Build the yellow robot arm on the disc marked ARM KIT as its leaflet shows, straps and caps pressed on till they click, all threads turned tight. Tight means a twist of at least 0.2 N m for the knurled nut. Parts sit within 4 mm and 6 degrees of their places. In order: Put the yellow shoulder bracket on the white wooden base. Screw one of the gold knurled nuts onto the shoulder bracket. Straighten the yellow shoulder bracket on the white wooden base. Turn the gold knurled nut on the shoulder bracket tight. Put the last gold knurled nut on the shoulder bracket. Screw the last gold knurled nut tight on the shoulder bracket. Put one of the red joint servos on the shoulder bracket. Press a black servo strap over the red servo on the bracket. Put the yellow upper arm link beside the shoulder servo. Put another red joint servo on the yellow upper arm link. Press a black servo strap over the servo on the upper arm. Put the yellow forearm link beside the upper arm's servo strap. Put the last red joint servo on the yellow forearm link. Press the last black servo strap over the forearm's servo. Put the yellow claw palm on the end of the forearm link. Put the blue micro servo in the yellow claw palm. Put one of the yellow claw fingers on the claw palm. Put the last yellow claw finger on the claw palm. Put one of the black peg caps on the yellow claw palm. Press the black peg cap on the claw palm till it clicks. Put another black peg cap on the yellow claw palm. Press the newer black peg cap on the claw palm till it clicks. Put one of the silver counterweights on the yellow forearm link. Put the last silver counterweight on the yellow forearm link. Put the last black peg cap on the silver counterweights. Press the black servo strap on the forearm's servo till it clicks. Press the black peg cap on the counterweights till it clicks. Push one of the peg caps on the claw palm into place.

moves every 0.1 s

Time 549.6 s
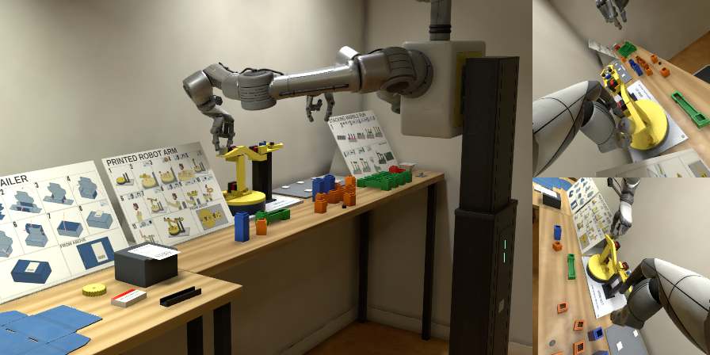C511 R545567876500600500401500487022t514524634i516578635m507546580r489543571e632556928 L461585833500600500441499419022t514476634i516423635m507453576r489455566e492532742

L501487500m500500502
L508480502500498500500t501497500i500503500m500500503r500501503e499488499
L520476505500494500500t501496500i500504500
L535482510500489500500t501496500
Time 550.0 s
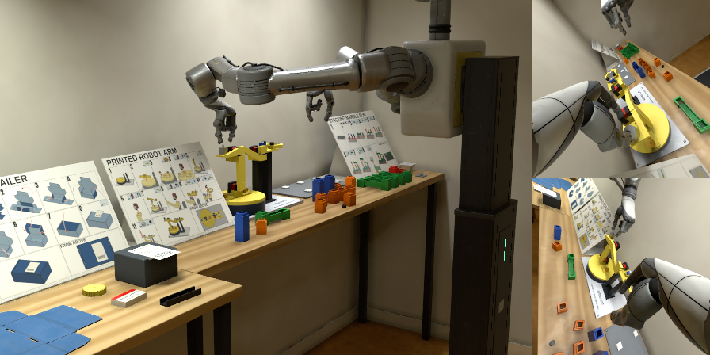C511 R544567876500600500401500487022t514524634i516578635m507546580r489543571e633555928 L465578834500600499444499417019t515474634i516424635m507454580r489456571e492527740

L549498514500484500500t500498500
L556513516500481500500t500493499i501507499m500500498r500500499
R501499500500501500500 L556524517500481500500t500499500i500502500m500499500r500500501
L555530517501482500500t500497499i500504499r500501500
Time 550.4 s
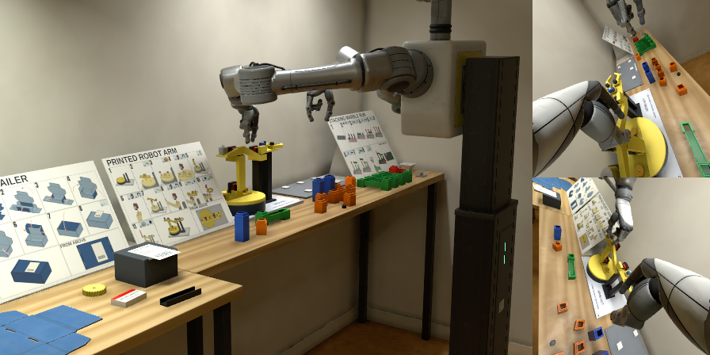C511 R545567875500600500401500487022t514524634i516578635m507546580r489543571e633555928 L486582841499600498468498405011t515469633i517429635m507453579r489456571e492529733

L555532516501482500500t499503501i499498501m500500501r500500501
L556532516501482500500
L555532516502482500500
L555532516502482500500
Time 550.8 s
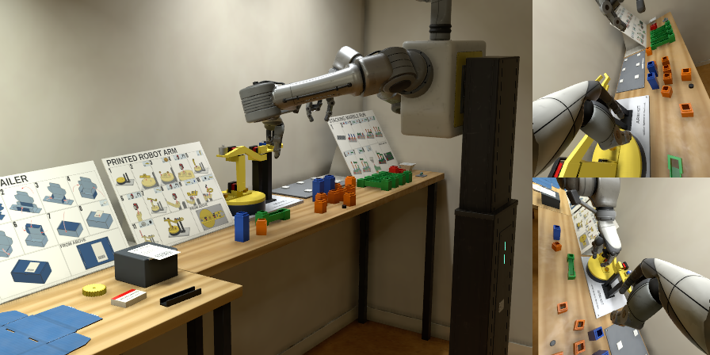C511 R545567876500600500401500488022t514524634i516578635m507546580r489543571e632555928 L510596848500600499495499400016t515472634i516427636m507453580r489457572e495543736

L554533516501482500500
L554533517500482501500
L554533517500482501500
L554533516501482501500
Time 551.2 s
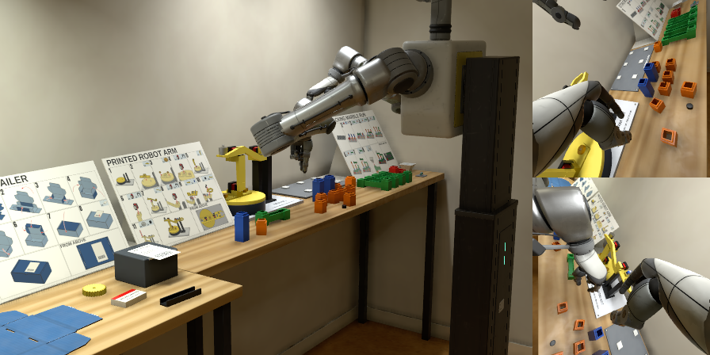C511 R545567876500600500401500488022t514524634i516578635m507546580r489543571e632555928 L532610855500600499522499402016t515472634i516427636m507453580r489457572e504568748

L554533516500482501500
L553532515500483501500
L550530514500484501500
L544528513500486501500
